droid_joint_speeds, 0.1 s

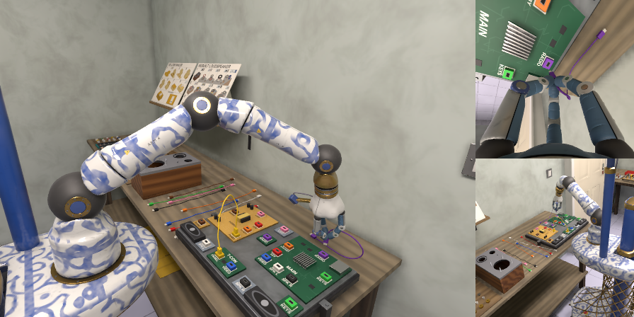R joints 9 53 -35 70 43 56 -51, 635 -264 131, 25 1 -97, 97 0 25, 1, tips 0 -10 146, 6 4 147, -8 3 146. Torso joints 564. Base. Camera 17 -637 588, 57 75 -33, 80 -60 2

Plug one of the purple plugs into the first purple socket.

[0.00, 0.00, 0.00, 0.00, 0.00, 0.00, 0.00, 1.00, 0.000, 0.000, 0.000, 0.000, 0.000, 0.000, 0.000, 0.000, 0.000, 0.000, 0.000, 0.000, 0.00]
